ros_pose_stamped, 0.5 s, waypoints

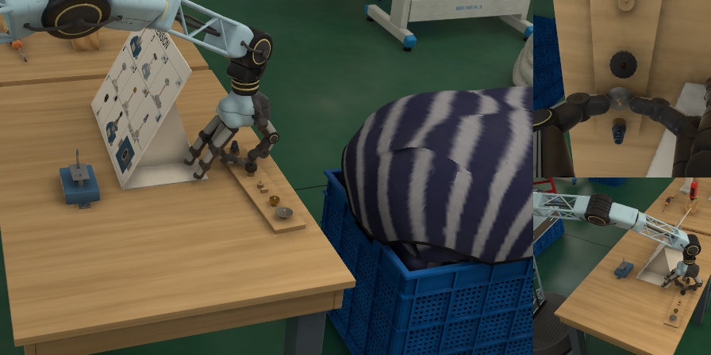R 953 121 21, 0 0 -100, -100 4 0, 23, tips 0 -27 158, 30 112 167, 0 20 160, -30 113 166. Camera 251 -1349 952, 40 76 -51, 90 -43 6
pose: {position: {x: 0.9533, y: 0.1207, z: 0.0214}, orientation: {x: -0.692, y: 0.721, z: 0.000, w: 0.002}}
gripper: {position: 0.0235}
thumb: {thumb_x: 0.0000, thumb_y: -0.0273, thumb_z: 0.1575}
index: {index_x: 0.0303, index_y: 0.1122, index_z: 0.1668}
middle: {middle_x: 0.0000, middle_y: 0.0195, middle_z: 0.1595}
ring: {ring_x: -0.0303, ring_y: 0.1135, ring_z: 0.1657}

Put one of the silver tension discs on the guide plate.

pose: {position: {x: 0.9467, y: 0.1100, z: 0.0545}, orientation: {x: -0.692, y: 0.721, z: 0.000, w: 0.001}}
gripper: {position: 0.0083}
thumb: {thumb_x: 0.0000, thumb_y: -0.0244, thumb_z: 0.1568}
index: {index_x: 0.0303, index_y: 0.1082, index_z: 0.1693}
middle: {middle_x: 0.0000, middle_y: 0.0149, middle_z: 0.1584}
ring: {ring_x: -0.0303, ring_y: 0.1085, ring_z: 0.1691}
